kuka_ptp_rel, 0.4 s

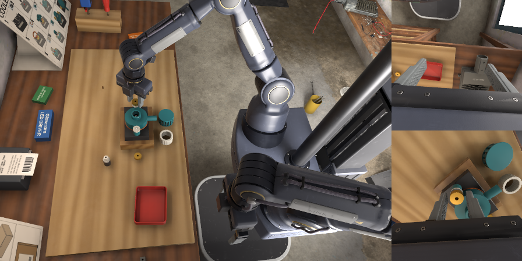R joints 6 35 5 89 -27 57 -41, 515 -255 127, 1 0 -100, -82 58 0, 34. L joints -27 -9 -8 115 -21 81 23, 296 217 299, 0 0 -100, 0 100 0, 110. Torso joints 515. Base. Camera 491 411 1013, -17 -51 -84, -99 12 12

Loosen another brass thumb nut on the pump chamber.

R: PTP_REL {A1 -7.36, A2 0.17, A3 -10.69, A4 -0.06, A5 7.32, A6 -1.64, A7 43.34}
